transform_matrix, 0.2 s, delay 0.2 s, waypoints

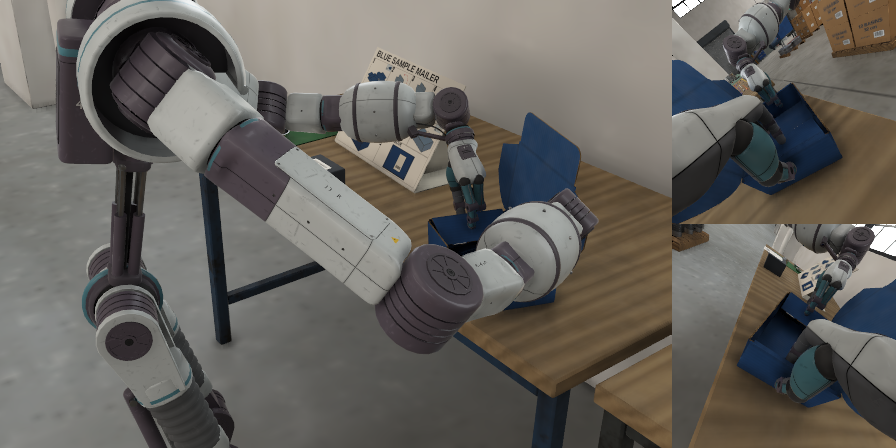R 657 -140 850, 2 6 -100, 4 100 6, 0, tips 22 44 152, 25 69 153, 9 56 76. L 675 106 885, 2 -18 -98, 7 98 -18, 22, tips 22 -29 153, 22 -88 154, 9 -53 89. Base. Camera -107 -1374 1741, 27 84 -47, 95 -31 -2
right matrix: -0.999 0.044 0.015 0.657 0.045 0.997 0.062 -0.140 -0.012 0.063 -0.998 0.850; gripper: 0.000; thumb: 0.022 0.044 0.152; index: 0.025 0.069 0.153; middle: 0.009 0.056 0.076
left matrix: -0.998 0.066 0.020 0.675 0.061 0.982 -0.181 0.106 -0.032 -0.179 -0.983 0.885; gripper: 0.022; thumb: 0.022 -0.029 0.153; index: 0.022 -0.088 0.154; middle: 0.009 -0.053 0.089
base: 0.000 0.000 0.000

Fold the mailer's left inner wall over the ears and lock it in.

right matrix: -0.999 0.046 0.002 0.656 0.046 0.996 0.079 -0.142 0.002 0.079 -0.997 0.841; thumb: 0.023 0.053 0.149; index: 0.025 0.063 0.151; middle: 0.009 0.055 0.079
left matrix: -0.998 0.059 0.032 0.677 0.059 0.998 -0.006 0.110 -0.033 -0.004 -0.999 0.872; gripper: 0.015; thumb: 0.022 -0.033 0.152; index: 0.023 -0.082 0.154; middle: 0.009 -0.054 0.084
